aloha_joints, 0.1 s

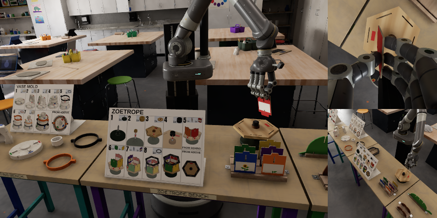R joints -65 25 -24 110 -4 47 94, 451 366 252, 14 3 -99, 37 -93 3, 0, tips 0 -12 175, 30 9 178, 0 9 178, -30 9 178. Torso joints 884. Base. Camera 1516 -49 673, -91 -5 -40, -2 100 -7
[-1.142, 0.444, -0.419, 1.918, -0.062, 0.813, 1.634, 0.00, 0.000, -0.012, 0.175, 0.030, 0.009, 0.178, 0.000, 0.009, 0.178, -0.030, 0.009, 0.178, 0.884, 0.000, 0.000, 0.000]

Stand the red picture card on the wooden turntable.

[-1.120, 0.595, -0.363, 1.709, -0.153, 1.049, 1.750, 0.00, 0.000, 0.000, 0.170, 0.030, 0.001, 0.175, 0.000, 0.002, 0.175, -0.030, 0.001, 0.175, 0.883, 0.000, 0.000, 0.000]
